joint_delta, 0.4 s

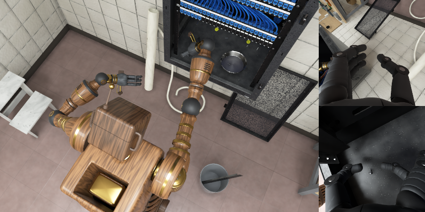R joints 82 -13 26 28 -88 40, 794 40 1272, 20 54 -82, 92 -39 -4, 40, tips 0 -30 129, 23 102 129, 0 28 130, -23 102 129. L joints -4 52 122 -100 48 110, 539 247 1148, 61 -64 -47, 25 71 -66, 26, tips 0 22 145, 23 -21 147, 0 -21 147, -23 -21 147. Torso joints 893. Camera -117 -316 2676, 34 22 -92, 48 -88 -3

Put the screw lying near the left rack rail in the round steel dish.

R520461493337453660488t500501500i500499500m500497500r500500500 L500500500501500500501t500501500i500500500m500500500r500500500
